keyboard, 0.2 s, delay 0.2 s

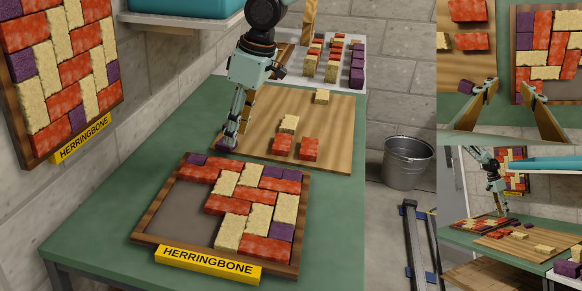R 53 509 913, -17 98 7, -42 -1 -91, 66. Base. Camera 622, 0 52 85, 100 -1 0

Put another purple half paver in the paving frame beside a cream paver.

> a4 f15 w19 i1 e1 j1
